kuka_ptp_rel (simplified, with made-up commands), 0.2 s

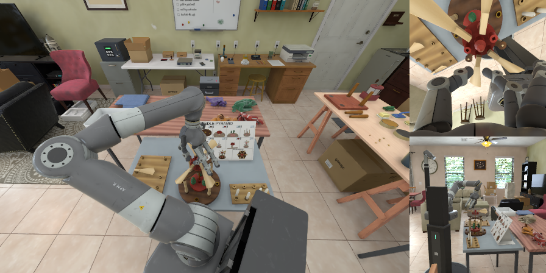R joints -15 64 -112 127 3 126 22, 235 -244 312, -6 24 -97, -100 5 8, 19, tips 0 -22 175, 30 118 162, 0 20 178, -30 116 164. Torso joints 750. Base. Head -61 44. Camera -20 85 863, 35 -62 -70, -87 -49 0

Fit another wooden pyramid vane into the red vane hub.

PTP_REL {A1 -6.19, A2 -0.98, A3 -0.98, A4 -0.90, A5 -1.64, A6 0.30, A7 -1.34}
GRIP(19.9)
SET_index({index_x 0.0, index_y 1.8, index_z -0.9})
SET_ring({ring_x 0.0, ring_y 0.9, ring_z -0.2})
